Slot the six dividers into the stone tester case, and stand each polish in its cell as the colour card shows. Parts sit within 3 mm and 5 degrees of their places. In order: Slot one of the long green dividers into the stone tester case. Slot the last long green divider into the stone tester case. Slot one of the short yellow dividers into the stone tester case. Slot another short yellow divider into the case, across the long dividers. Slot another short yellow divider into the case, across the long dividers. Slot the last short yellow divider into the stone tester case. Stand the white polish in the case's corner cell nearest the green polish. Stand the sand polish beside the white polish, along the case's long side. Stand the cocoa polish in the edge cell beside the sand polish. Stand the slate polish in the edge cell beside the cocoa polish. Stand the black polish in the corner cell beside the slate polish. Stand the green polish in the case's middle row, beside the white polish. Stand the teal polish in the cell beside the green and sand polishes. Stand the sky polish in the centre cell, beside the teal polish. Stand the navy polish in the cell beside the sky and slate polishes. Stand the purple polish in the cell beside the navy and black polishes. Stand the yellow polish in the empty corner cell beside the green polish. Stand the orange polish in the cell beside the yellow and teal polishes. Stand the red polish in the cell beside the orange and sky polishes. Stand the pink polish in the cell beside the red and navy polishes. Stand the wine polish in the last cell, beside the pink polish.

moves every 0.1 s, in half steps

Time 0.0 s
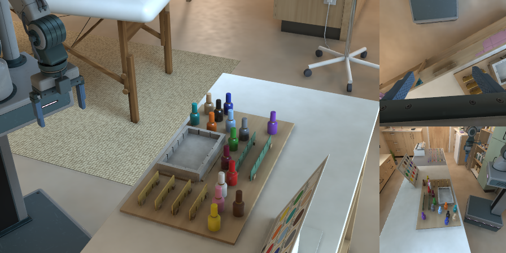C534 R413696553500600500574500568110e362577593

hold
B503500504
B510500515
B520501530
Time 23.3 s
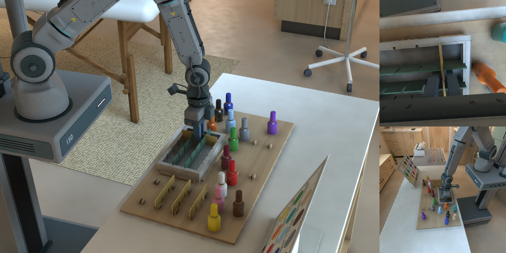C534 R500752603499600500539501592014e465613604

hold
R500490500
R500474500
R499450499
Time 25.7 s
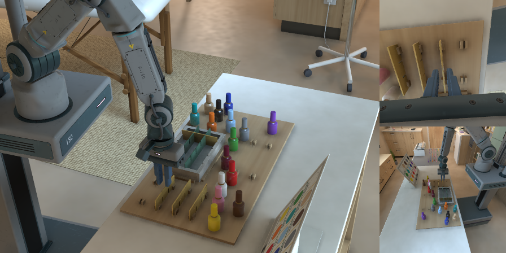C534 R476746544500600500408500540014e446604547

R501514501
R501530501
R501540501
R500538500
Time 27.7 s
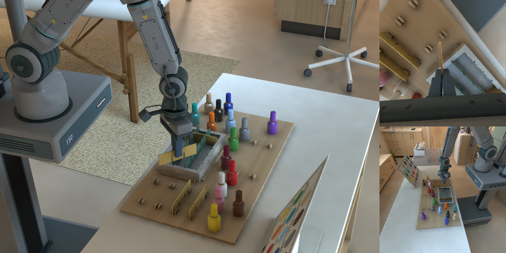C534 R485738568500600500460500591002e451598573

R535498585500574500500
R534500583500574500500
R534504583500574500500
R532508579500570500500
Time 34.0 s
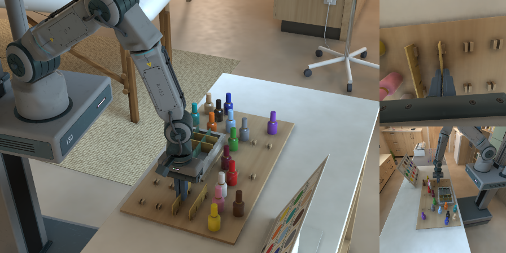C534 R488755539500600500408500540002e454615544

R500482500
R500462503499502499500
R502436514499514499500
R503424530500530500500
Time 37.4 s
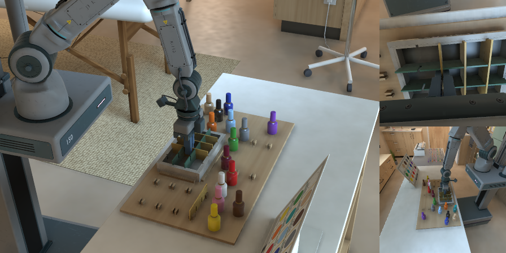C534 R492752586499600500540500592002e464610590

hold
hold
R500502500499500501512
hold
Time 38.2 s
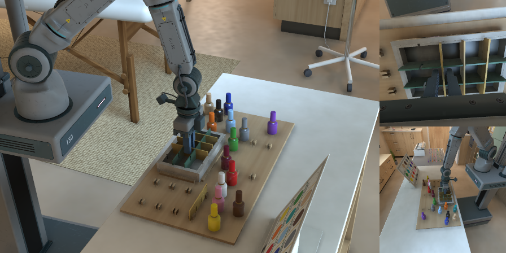C534 R492748586499600500540501592014e463608590

R502438490500492500500
R503448470500474500500
R506472445500452500500
R508494427500438500500
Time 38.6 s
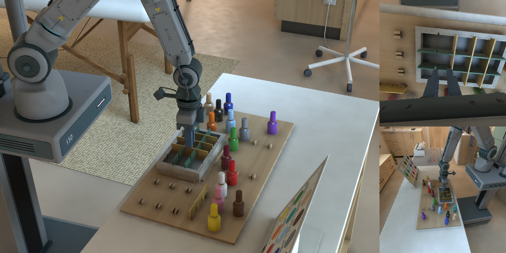C534 R494740578499600500516500599014e456601585

R509502421500434500500
R509504421500432500500
R510506423500432500500
R510506423500432500500
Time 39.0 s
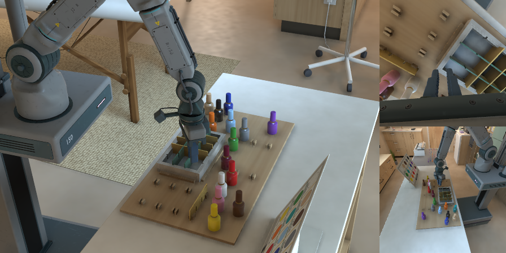C534 R496741562500600500467500594014e456603569

R509504421500432500500
R509506421500432500500
R509506421500432500500
R510508423499434499500
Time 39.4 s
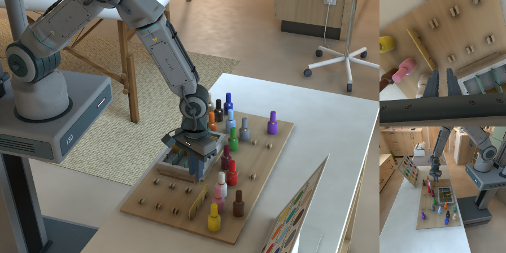C534 R498742545500600500426500567014e453607553

R510512425499436499500
R506518442500450500500
R503520465500470500500
R502516485499486499500
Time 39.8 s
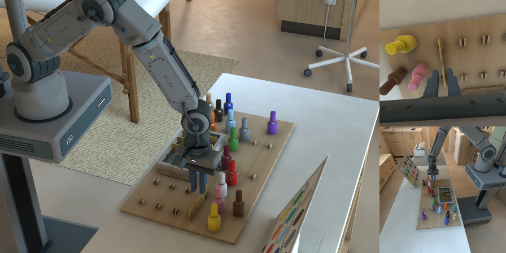C534 R499745535500600500409500541014e451613542

hold
R500502500500500500500
hold
hold
R500510500
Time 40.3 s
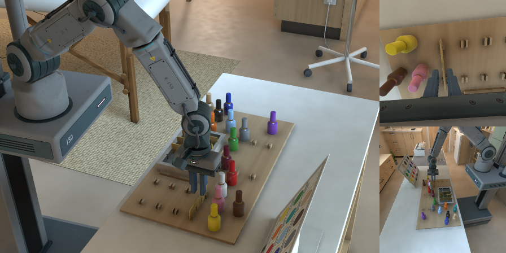C534 R499746534500600500408500540014e451613541

R499524501
R500536500
R499538499
R499530499
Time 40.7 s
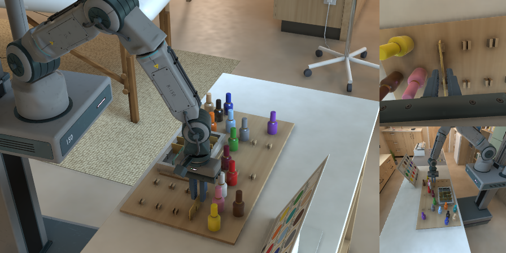C534 R499752534500600500409500540014e455618540

R500518500500498500486
hold
hold
R500490500
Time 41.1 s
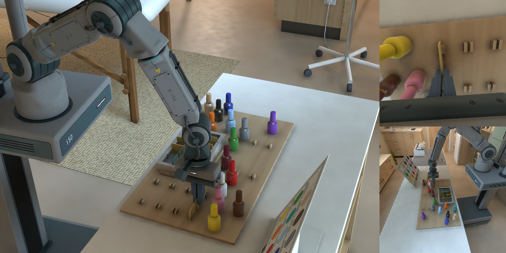C534 R499754534500600500408500540002e456619540

R501472501
R497446511500512500500
R493428525500526500500
R490436545500546500500
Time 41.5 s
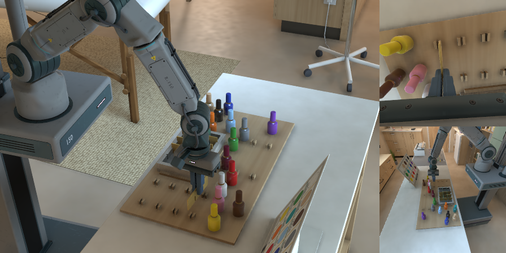C534 R498745537500600500412500548002e451612544

R488462560500562500500
R486482567501570501500
R485490569501572501500
R482494569500574500500
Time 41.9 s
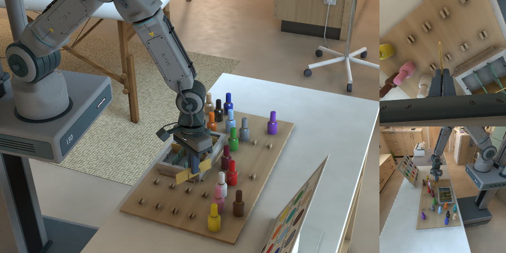C534 R495739550500600500444500583002e452604557

R483496570500574500500
R485496572501572501500
R483496570501572501500
R483500570500572500500
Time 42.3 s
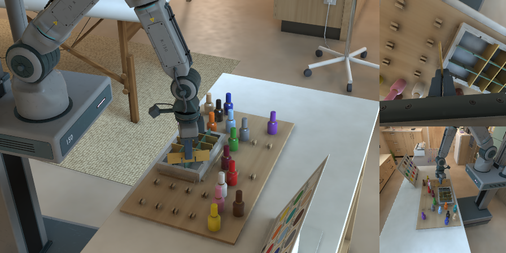C534 R492738565499600500495500600002e454600572

R485504569500572500500
R487512556501558501500
R491518538501540501500
R496514520500522500500
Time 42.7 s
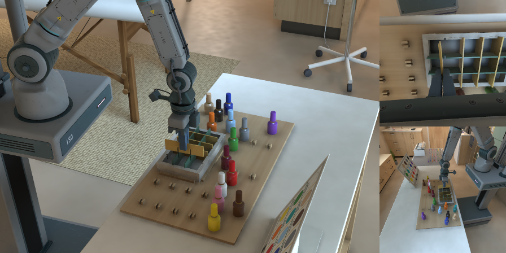C534 R489740576499600500536500593002e456601583

R498506507
hold
hold
hold
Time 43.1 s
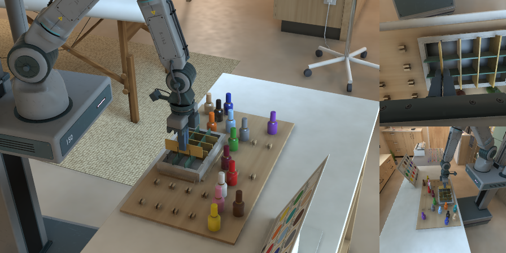C534 R489741577499600500540500592002e456601584

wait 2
R500502500
R500506500
R500516500
R500522500
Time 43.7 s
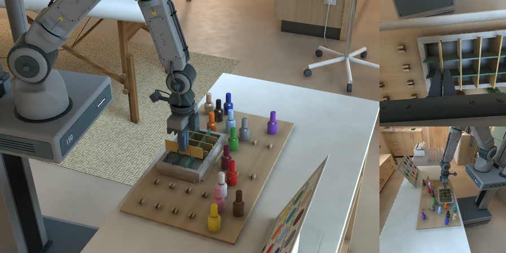C534 R489743577499600500540500592002e457602584

R500526500
R501524499
R500524500
R500524500
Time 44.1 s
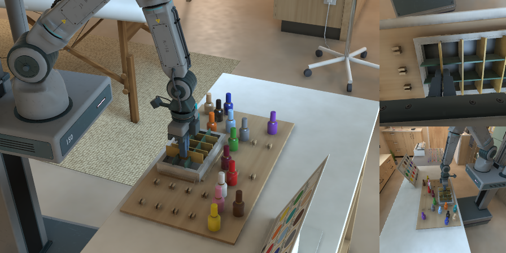C534 R489748577499600500539500592002e461606583

R500526500
R500520500
R500512500
hold
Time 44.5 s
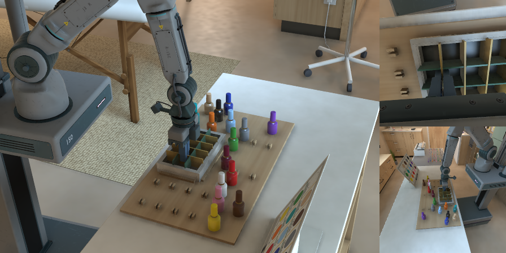C534 R489751577499600500540500592002e463609582

hold
R500504500500500500512
hold
hold
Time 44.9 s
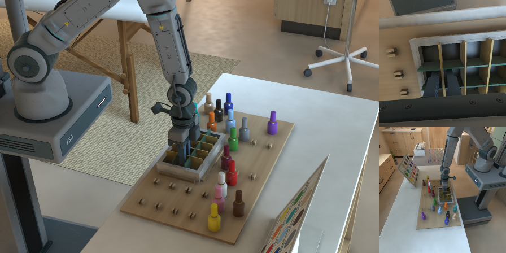C534 R489752577499600500540500592014e464609582

hold
R500490500
R500474500
R502450496
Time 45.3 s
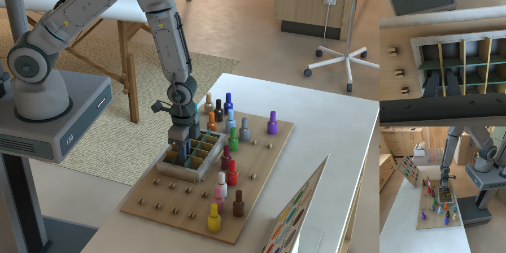C534 R489750577499600500540500592014e462607583

R509424489
R525422468500500500518e456456503
R546444441
R567468419
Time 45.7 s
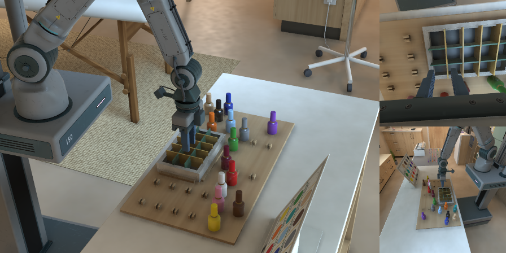C534 R494736571500600500539500592032e454599582

R577484404
R577492407
R571498415499500499500
R555506433
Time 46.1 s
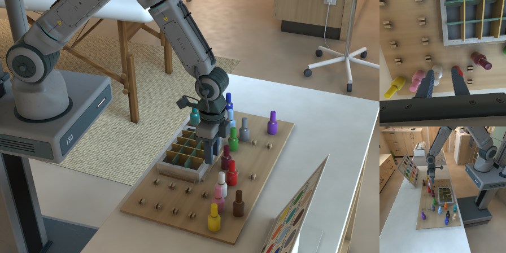C534 R510733552499600500540500592032e459606572

R534512457
R516512479
hold
R501502499
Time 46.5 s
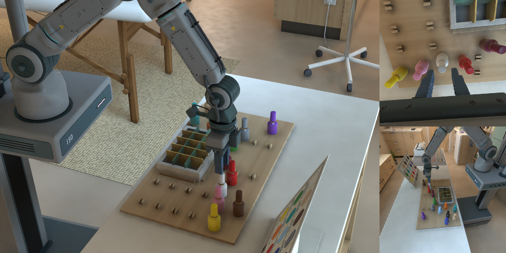C534 R515735546499600500540500592032e462610569

R500500500
hold
R499508499
R496524498
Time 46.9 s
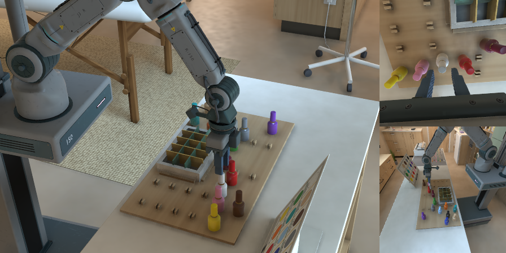C534 R515737546500600500540500592032e462610569

R496538498
R497542500
R500534500
R500520500
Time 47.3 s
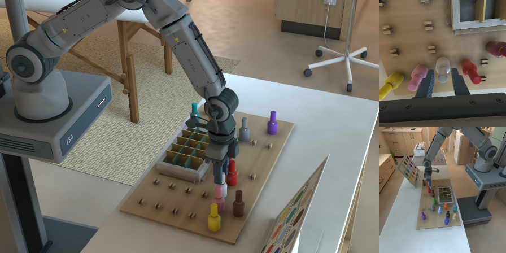C534 R514744546500600500540500592032e466615567

R500508500500500500468
hold
hold
hold
R500492500
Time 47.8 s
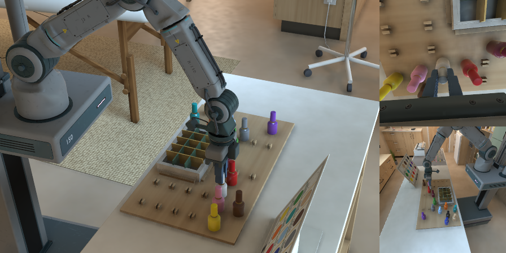C534 R514745546500600500540500592016e466616567

R500476500
R501448504
R500418511
R498400527
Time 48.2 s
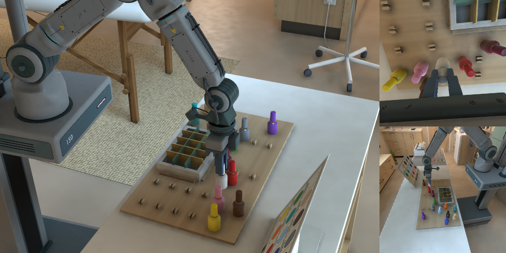C534 R515735547500600500539500592016e462609570

R495400548
R496422575
R496456599
R494490614
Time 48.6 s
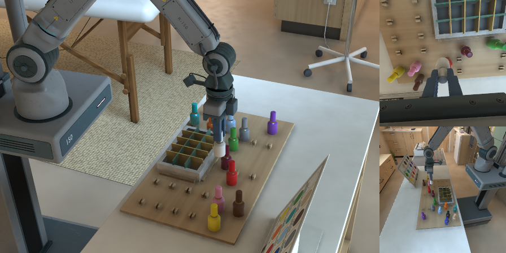C534 R514719562500600500540500592016e453599580

R494514620
R493526621
R493532621
R493532613
